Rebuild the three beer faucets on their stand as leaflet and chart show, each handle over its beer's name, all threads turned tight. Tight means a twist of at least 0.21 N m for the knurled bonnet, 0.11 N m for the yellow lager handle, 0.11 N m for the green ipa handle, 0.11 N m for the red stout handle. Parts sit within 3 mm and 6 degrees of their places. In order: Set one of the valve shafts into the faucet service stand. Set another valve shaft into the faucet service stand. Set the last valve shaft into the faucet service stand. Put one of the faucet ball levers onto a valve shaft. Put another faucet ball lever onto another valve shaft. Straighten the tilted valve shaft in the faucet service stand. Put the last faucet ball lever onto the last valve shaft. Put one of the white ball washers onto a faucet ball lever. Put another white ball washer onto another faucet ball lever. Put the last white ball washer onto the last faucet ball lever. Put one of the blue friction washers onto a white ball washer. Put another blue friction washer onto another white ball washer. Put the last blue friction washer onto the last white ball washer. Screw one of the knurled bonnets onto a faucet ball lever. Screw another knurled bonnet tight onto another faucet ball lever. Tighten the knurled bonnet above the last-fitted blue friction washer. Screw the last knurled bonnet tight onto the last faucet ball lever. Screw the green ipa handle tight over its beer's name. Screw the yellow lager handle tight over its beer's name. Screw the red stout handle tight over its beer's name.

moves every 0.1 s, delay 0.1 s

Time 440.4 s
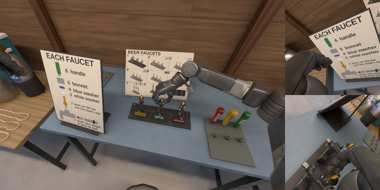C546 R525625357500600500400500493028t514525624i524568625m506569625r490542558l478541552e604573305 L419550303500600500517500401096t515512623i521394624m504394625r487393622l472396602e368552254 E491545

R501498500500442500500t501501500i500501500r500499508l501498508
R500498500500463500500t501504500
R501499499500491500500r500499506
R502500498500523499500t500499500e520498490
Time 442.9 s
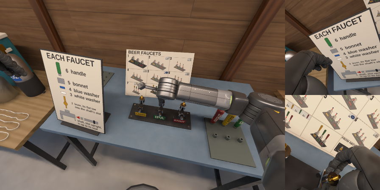C546 R524625356500600501526499596020t518531624i524564625m506567625r490543556l478542551e595580309 L419551303500600500517500401096t515512623i521394624m504394625r487393622l472396602e368552253 E491545

R504500499500475500500t500499500i500501500m500501500
R503500498500460500500t500499500i500502500m500502500e531486483
R503500498500452500500t499499500i500502500m500503500
R502499499499450500500t499499500i500502500
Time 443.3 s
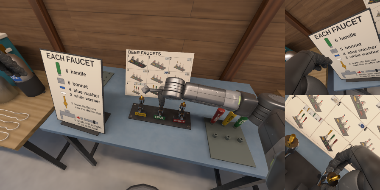C546 R525625356501600500496500600024t519528624i524566625m506568626r490543556l478542551e601578306 L419551303500600500517500401096t515512623i521394624m504394625r487393622l472396602e368552254 E491545

R501499499499451500500t499498500
R501498499500453501500t497501500i499499500m500497500r500497507l501498506e514483492
R500498500501470502500t497502500i499499500m500494499r500497510l501497509
R500498500501492502500t498503500i499498500m500497499
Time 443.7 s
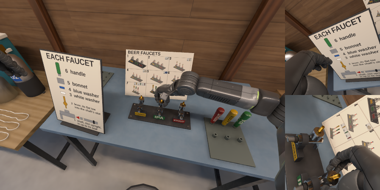C546 R525625356502600499436502577027t517527624i524569625m506570626r490542558l478541552e609572301 L419551303500600500517500401096t515512623i521394624m504394625r487393622l472396602e368552254 E491545

R500499499500517501500t501520494i499489497m500491496r500500502l500500501
R500498499500536500500t504535485i498482494m499484493r500500497l500500497
R499498499501547500500t505537482i497480493m499481492l501500497
R499498500501550501500t507535483r500500497l501501497
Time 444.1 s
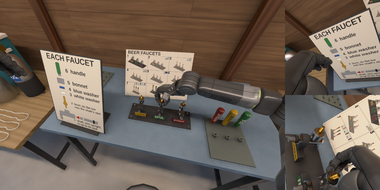C546 R525625356501600499447501585020t514532624i524566625m506567625r490540564l479539558e609572301 L419550303500600500517500401096t515512623i521394624m504394625r487393622l472396602e368552254 E491545

R500498501501551501500t510532486i497483495r500500497
R502497501500550500500t514528489i497487496m499484494l500500498
R503497500500537499500t517523491i498491497m499487495r500501497l500500498
Rt519516495i498496498m499491497l500500498
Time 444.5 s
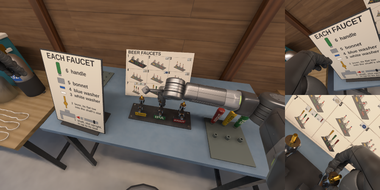C546 R524625356499600500511500599018t505532623i525562625m506568625r490540560l479540555e599578308 L419551303500600500517500401096t515512623i521394624m504394625r487393622l472396602e368552254 E491545

Rt517511497i498498499m500493497r500501497l500501498
R503498499500501500500t514507499i497498500m500495499
Ri498494499r499501499l500501499
Rt511512497i498490497m500497499l500501499
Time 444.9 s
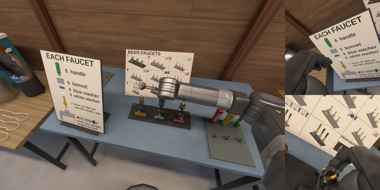C546 R525625356500600500526500597020t511531624i524568626m506565624r490541557l479540552e595580309 L419550303500600500517500401096t515512623i521394624m504394625r487393622l472396602e368552254 E491545

Rt510514496r500502499
Rt510513496
Rt511516495i498490497m500498499
Rt512520494i498488497m500496499
Rt512521493
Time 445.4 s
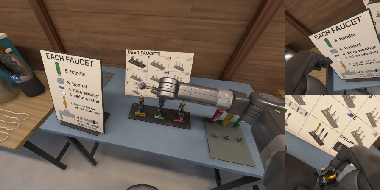C546 R525625356500600500527500596019t512531624i523567625m506563624r490543556l478541551e594580309 L419550303500600500517500401096t515512623i521394624m504394625r487393622l472396602e368552254 E491545

Rt512521492i498487496m499495498
R497498500500497500500t506511497i499493498m500498499
R496498500500494500500t500499500i500499500m500501500
R496498500500482501500t500499500i500501500
R497499500500465501500t501498500i500502500m500502500e525487487
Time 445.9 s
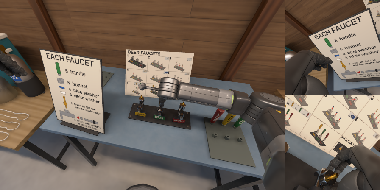C546 R525625357501600500522500598022t511529624i523568626m506564624r490543556l478541551e595579309 L419550303500600500517500401096t515512623i521394624m504394625r487393622l472396602e368552254 E491545

R499499499499452501500t502499500i500502500m500502500
R500499498499448500500t502499500i500502500m500502500
R501498498500459501500i500500499
R501498499501477501500i500499500
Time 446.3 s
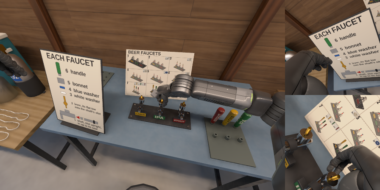C546 R525625357501600499461501592027t513527624i523570626m506567624r490543556l478541551e606574303 L419550303500600500517500401096t515512623i521394624m504394625r487393622l472396602e368552254 E491545

Rm501500499
hold
Rt502504500i500496500m500497501r500497510l501498509
Ri500494500m500498502
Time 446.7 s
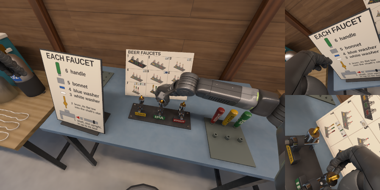C546 R525625357500600500450500587026t513527624i523569626m507568624r490543556l478541551e609573301 L419550303500600500517500401096t515512623i521394624m504394625r487393622l472396602e368552254 E491545

Rt502499500i500494500m500503501
Rt502508498i500496498m500497498l500500501
Rt504525491i498488495m499488495r500500498l500500498
Rt504533487i498484494m499484494r500500497
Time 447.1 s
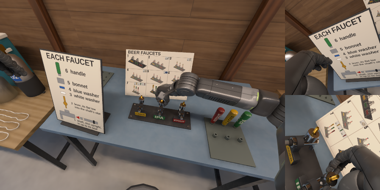C546 R525625357500600500451500587023t514528624i524566625m506567624r490540566l479539559e609573301 L419550303500600500517500401096t515512623i521394624m504394625r487393622l472396602e368552254 E491545

R500499499500505500500t504531488m499487495r500500497l501500497
R500499499500513500500i498484495m500487495r500500497
R499499499500519500500t505530487r500500497l501500498
R500499499500522500500t506531487i497483495r500500497l500500498
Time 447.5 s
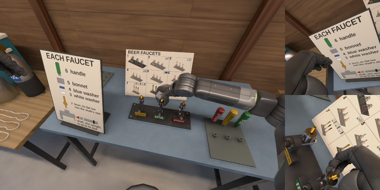C546 R525625357500600500460500592020t512530624i525565625m506566624r490540562l479539556e608574302 L419550303500600500517500401096t515512623i521394624m504394625r487393622l472396602e368552254 E491545

R500499499500523500500e488504509
R500499500500523500500t508533485i496483494m499484493r500501497l500500498
R501499500500523500500t511537483i495482493m499482492l500501498
R502499500500523500500t514540479i495480491m499479490l500501498
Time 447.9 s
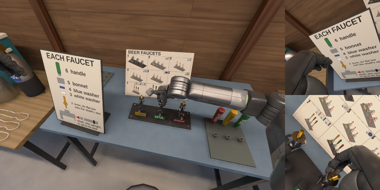C546 R524625356500600500490500599018t507531623i525563625m506566625r491540558l479540554e603576305 L419550303500600500517500401096t515512623i521394624m504394625r487393622l472396602e368552254 E491545

R502499500500524499500i496481492r499501498l500501498
R503499499500524499500t518540479
R504499499500519499500r499501499l500501499
R504499499500511500500t522539480r500502499
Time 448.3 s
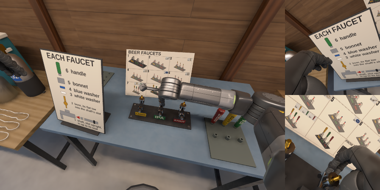C546 R524625356500600501520500598016t502533622i524561624m506567625r490541556l478541551e597579308 L419551303501600500517500401096t515512623i521394624m504394625r487393622l472396602e368552253 E491545

Rt524539479m499477489
hold
Rt525539479
Rt519531488i497487495m499482493
Rt508511498i498495499m500494498
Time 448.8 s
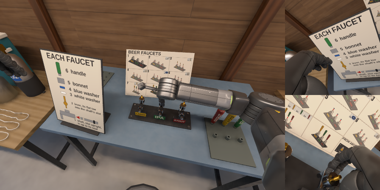C546 R524625356499600501525499597015t502533622i525561624m506567625r490543556l478542551e595580309 L419550303500600500517500401096t515512623i521394624m504394625r487393622l472396602e368552253 E491545

Rt499499500i499500500m501500500
R504499499t500498500i499501500m501501500
R504499499499501499500t500498500i499501500m500502500
Rt500498500i499501499m500503500
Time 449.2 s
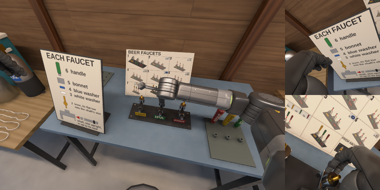C546 R525625357500600501526499597020t501531622i526564625m506568625r490543556l478542551e595580309 L419551303500600500517500401096t515512623i521394624m504394625r487393622l472396602e368552254 E491545

Rt502493500i499504499m500506500r500499501l500499501
Rt507491501i499508499m500506500r500499502l501498503
Rt510493502i499508500m500503500r500498506l501498505
Rt509496502i499504501m500499500r500499504
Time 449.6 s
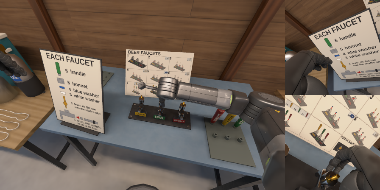C546 R525625356500600500527500596031t505525622i525569624m506574625r490542557l478540552e594580309 L419550303500600500517500401096t515512623i521394624m504394625r487393622l472396602e368552254 E491545

Ri499500501
Rt503500500r500498503l500500502
Rt502500500i500499500r500498503
Rr500499503l500500502
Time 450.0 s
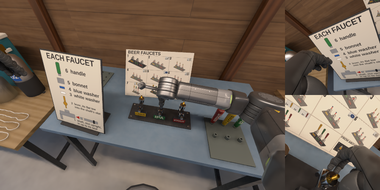C546 R525625357500600500526500596037t514521624i523573625m506573625r490540562l479539556e594580309 L419550303500600500517500401096t515512623i521394624m504394625r487393622l472396602e368552254 E491545

Rl500500502
Rr500501502
R501494499
R501484499e501490503
R501473499
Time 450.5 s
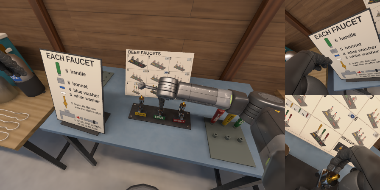C546 R525625356500600500526500596036t515521624i524572625m506573625r490540565l478539559e594580310 L419550303500600500517500401096t515512623i521394624m504394625r487393622l472396602e368552254 E491545

R503468499500499500500
R513465499499496500500t500496500i500504500m500504500
R529465499498492501500
R545470497498489501500
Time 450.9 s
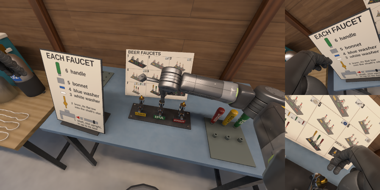C546 R526613356500600500524500597038t515520624i524573625m506574625r490540566l478539559e597574310 L419550303500600500517500401096t515512623i521394624m504394625r487393622l472396602e368552254 E491545

R554479494498488501500
R559488491498488501500e551482453
R560494490497488501500
R559496488498488501500
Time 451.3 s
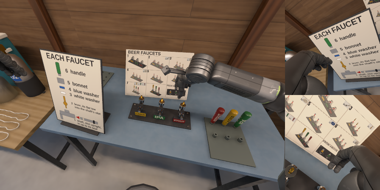C546 R545604355499600497509503600044t515517624i524576625m506577625r490540566l478539559e614567297 L419550303500600500517500401096t515512623i521394624m504394625r487393622l472396602e368552254 E491545

R558498487499488501500
R558498486499489501500
R558499486499490501500
R558499485500490501500
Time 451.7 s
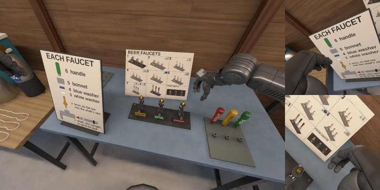C546 R569604350499600495493505600044t515517624i524576625m506577625r490540566l478539559e629560275 L419551303500600500517500401096t515512623i521394624m504394625r487393622l472396602e368552254 E491545

R558499485501490500500
R557498485501491500500
R557498485502491500500
R557500485502491500500e502486464
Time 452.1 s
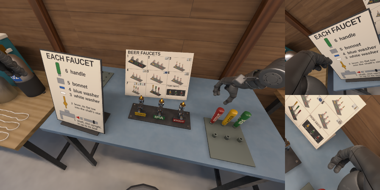C546 R592603345499600495479505598044t515517624i524576625m506577625r490540566l478539559e635551255 L419550303500600500517500401096t515512623i521394624m504394625r487393622l472396602e367552254 E491545

R558502484502491500500e501493467
R556507485502491500500e500497475
R553514487502490499500
R543522490502491499500
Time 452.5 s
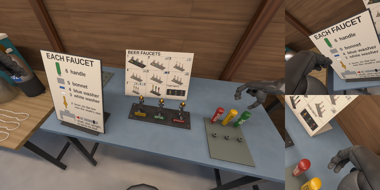C546 R615605339499600498468501595044t515517624i524576625m506577625r490540566l478539559e635548242 L419551303500600500517500401096t515512623i521394624m504394625r487393622l472396602e367552254 E491545

R527528495501494499500
R512525498501496499500
R503514500500498499500
hold
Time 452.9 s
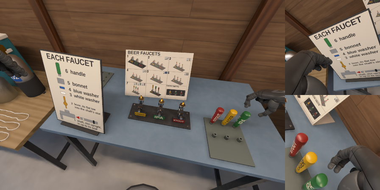C546 R627615336500600500460500591044t515517624i524576625m506577625r490540566l478539559e635548241 L419551303500600500517500401096t515512623i521394624m504394625r487393622l472396602e367552254 E491545

hold
hold
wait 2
R498499501
R497499501
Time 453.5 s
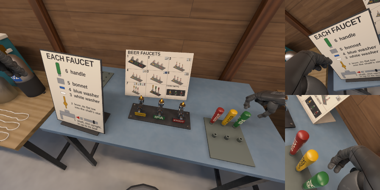C546 R628616336500600500459500591044t515517624i524576625m506577625r490540566l478539559e635548241 L419551303500600500517500401096t515512623i521394624m504394625r487393622l472396602e367552254 E491545

hold
hold
hold
R496503502
R494509503
